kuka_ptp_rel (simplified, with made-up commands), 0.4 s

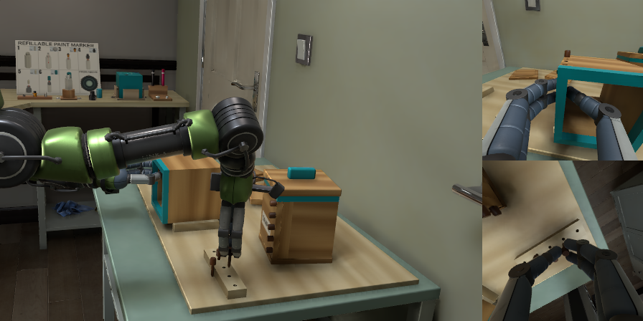R joints 9 26 77 31 -90 112, 634 -268 883, -6 -11 -99, -47 -88 12, 3, tips 0 -9 145, 12 11 146, -12 11 146. L joints -15 -11 88 119 -24 -32, 590 95 913, 100 8 0, 8 -100 -2, 5, tips 0 11 143, 12 -11 145, -12 -11 145. Torso joints 661. Base. Camera 312 -1055 1296, 37 89 -28, 93 -37 6

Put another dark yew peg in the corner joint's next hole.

R: PTP_REL {A1 -6.85, A2 1.00, A3 6.45, A4 -1.44, A5 -3.99, A6 8.71}
R: GRIP(0.5)
L: GRIP(0.0)
